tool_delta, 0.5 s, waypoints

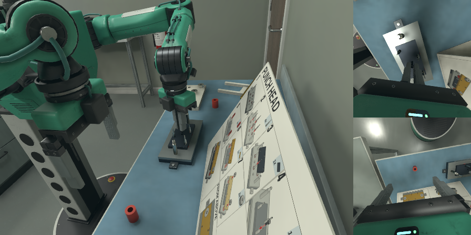R -173 241 286, 0 100 0, 26 0 97, 110. L -37 387 557, 0 100 -1, 70 0 -71, 8. Base. Camera 454, -7 54 84, 99 13 0

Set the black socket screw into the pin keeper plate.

R500500500 L502500504500500500492 B500500500
